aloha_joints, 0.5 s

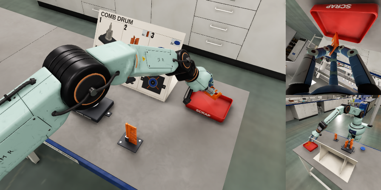R joints 9 59 53 -39 23 -37, 799 -201 111, 61 -36 -71, 51 86 0, 1, tips 0 -10 147, 6 5 145, -6 5 146. Torso joints 284. Base. Camera 163 -342 704, 55 41 -73, 60 -80 1
[0.164, 1.033, 0.921, -0.679, 0.398, -0.650, 0.01, 0.000, -0.010, 0.147, 0.006, 0.005, 0.145, -0.006, 0.005, 0.146, 0.284, 0.000, 0.000, 0.000]

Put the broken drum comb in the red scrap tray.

[0.161, 1.048, 0.958, -0.629, 0.396, -0.680, 0.00, 0.000, -0.003, 0.143, 0.000, 0.000, 0.142, 0.000, 0.000, 0.142, 0.284, 0.000, 0.000, 0.000]
